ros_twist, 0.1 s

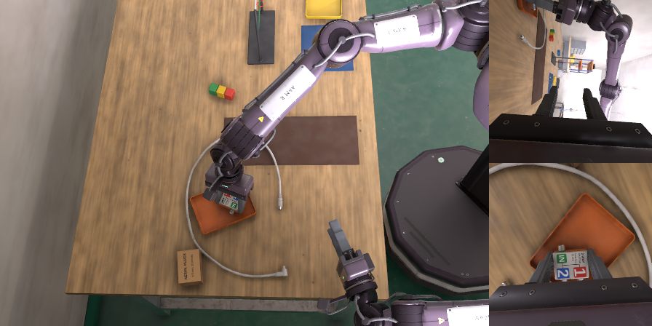R 696 -333 781, 22 13 -97, 49 -87 0, 54. L 561 -90 901, -29 -96 0, -1 0 100, 42. Camera 846 140 2024, -18 -39 -90, -80 59 -10

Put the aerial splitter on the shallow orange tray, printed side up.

right_twist: {linear: {x: 0.003, y: -0.003, z: -0.005}, angular: {x: 0.00, y: 0.00, z: 0.00}}
right_gripper: {position: 0.068}
left_twist: {linear: {x: 0.000, y: 0.000, z: 0.000}, angular: {x: 0.00, y: 0.00, z: 0.00}}
left_gripper: {position: 0.042}
